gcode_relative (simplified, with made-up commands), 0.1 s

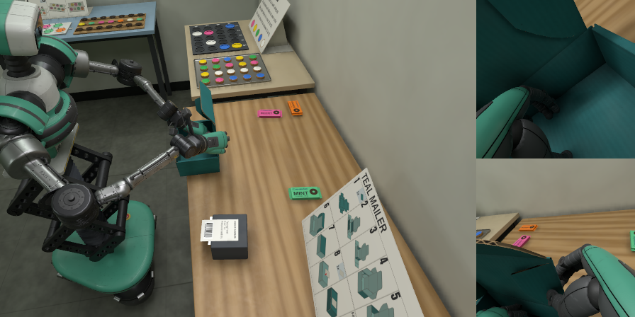R 613 -98 957, 2 76 -65, 100 -3 0, 0, tips 14 40 121, 23 54 123, 6 55 122, -9 40 60, -21 40 54. L 550 12 817, 0 0 -100, -100 3 0, 56, tips 14 -12 124, 23 -84 125, 5 -82 124, -10 -40 64, -22 -39 58. Base. Camera 573 -974 1706, 9 71 -70, 99 -16 -3

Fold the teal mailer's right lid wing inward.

T1 G91 G1 X0.3 Y0.5 Z0.1
T1 M100 (ring) -1.0 1.0 -0.9
T2 G91 G1 X0.0 Y0.0 Z0.0 A0.0 B0.0 C0.0 S56.0
